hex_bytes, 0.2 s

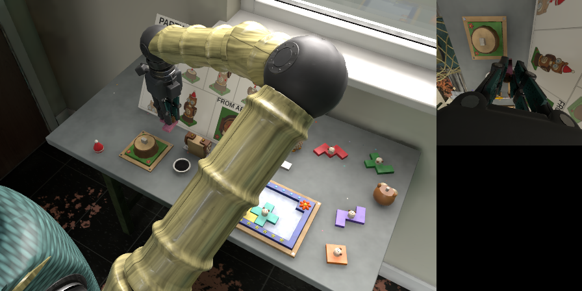R -138 800 798, 0 100 0, 74 -1 67, 16. Base. Camera 1709, 0 76 65, 100 0 0

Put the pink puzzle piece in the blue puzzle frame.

52B85180E7EF80BA67FFF800800800
